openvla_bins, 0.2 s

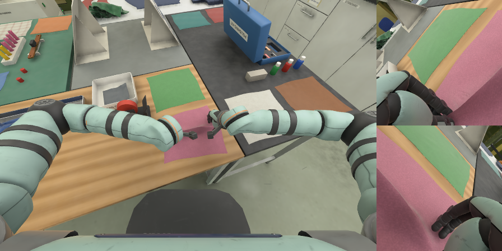R 103 0 602, 0 51 86, -27 -83 49, 32, tips 13 17 105, 18 62 106, 3 62 105. L -73 25 552, -1 51 86, 26 83 -49, 0, tips 12 -31 105, 17 -43 106, 3 -41 106. Base. Head 0 52. Camera 1349, 0 -51 -86

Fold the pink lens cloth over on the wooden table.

128 128 128 128 128 128 95 128 130 128 128 126 128 128 126 128 128 128 128 128 128 128 0 128 128 128 128 128 128 128 128 128 128 128 128 128 128
